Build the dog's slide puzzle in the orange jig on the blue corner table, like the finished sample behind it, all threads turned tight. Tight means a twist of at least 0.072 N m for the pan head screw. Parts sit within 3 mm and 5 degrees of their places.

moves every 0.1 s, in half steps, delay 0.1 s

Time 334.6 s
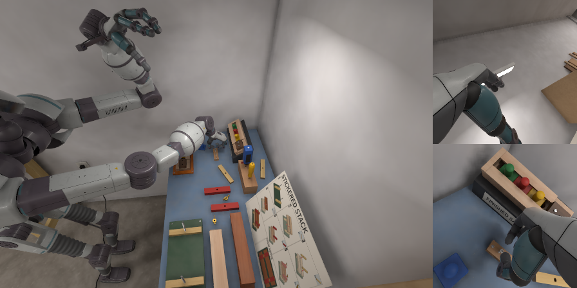C544 R495730473480598495594521528009t524537633i526579635m508554593e424653369 L447552403576554463458584535119t521514652i530370654m506370654e403642492

R500522502t500504500
R502518502t500503500i501495500
R502510500t500502500i501495500
Rt500503500i501495500
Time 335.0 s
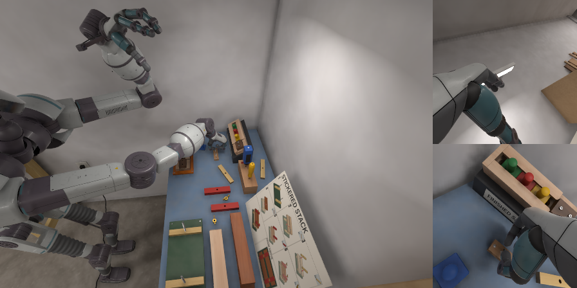C544 R495734473480598494594521528002t524541633i527573635m508554593e422655371 L448552403576554463458584535119t521514652i530370654m506370654e402642492

Rt500503500i500495500
Rt500504500i500495500
Rt500504500i500495500
Rt500504500
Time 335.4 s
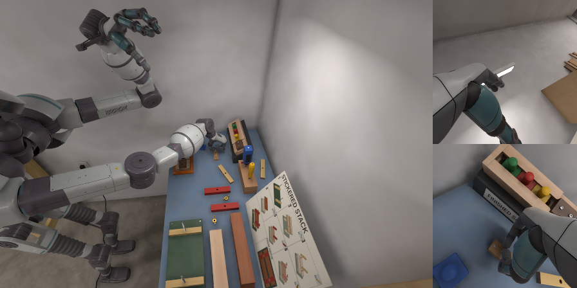C544 R495734473480598494594521528000t524544633i527568636m508554593e423655370 L447552403576554463458584535119t521514652i530370654m506370654e403642492

Rt500501499i500499499
Rt501503498i501497498m500500497
Rm500499496
Rt501504498i501496498
